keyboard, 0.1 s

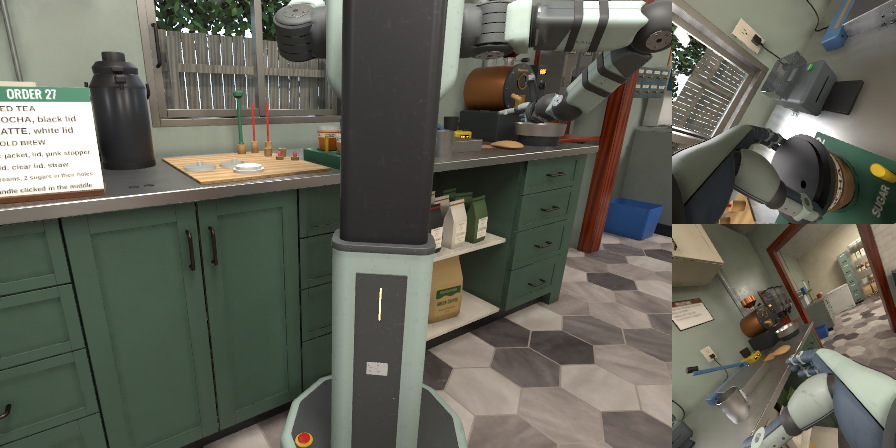R 540 39 1261, -53 18 83, 84 0 54, 81, tips 13 -16 101, 18 94 102, 3 95 103, -11 95 99. L 84 77 1523, -5 100 0, 27 2 -96, 78, tips 12 7 104, 20 -82 105, 5 -84 106, -9 -36 47. Base. Camera 1131, 0 30 95, 100 -1 0

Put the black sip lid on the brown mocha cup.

R> x1 L> f3 x15
